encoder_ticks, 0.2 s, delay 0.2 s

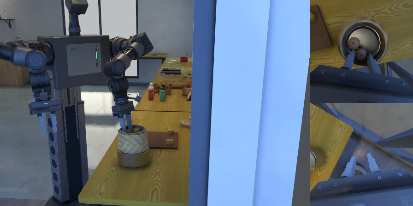R joints 114 61 -121 128 -71 -13 -17, 462 -401 967, 29 -5 -95, -17 -99 0, 34. L joints 100 -14 -117 79 -67 4 17, 530 -51 903, 19 6 -98, 23 -97 -1, 36. Torso joints 745. Camera 1577 -948 1382, -67 70 -25, 72 69 0
3351,2747,667,3502,1245,1895,1855,34,3181,1892,719,2946,1286,2092,2239,36,745

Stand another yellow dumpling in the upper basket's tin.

3351,2746,667,3501,1245,1896,1856,34,3254,1994,744,3086,1271,2087,2268,36,744
